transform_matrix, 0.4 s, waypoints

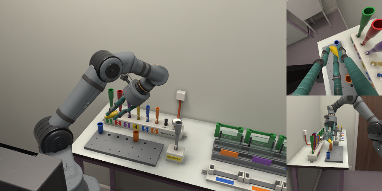R 513 40 970, -3 66 -75, 94 28 21, 31. Base. Camera -390 -394 1641, 82 27 -50, 32 -95 2
matrix: -0.347 0.938 -0.029 0.513 0.697 0.278 0.661 0.040 0.628 0.209 -0.750 0.970; gripper: 0.031
base: 0.000 0.000 0.000

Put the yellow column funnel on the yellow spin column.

matrix: -0.923 0.353 0.151 0.552 0.361 0.665 0.654 0.012 0.130 0.658 -0.742 1.017; gripper: 0.017
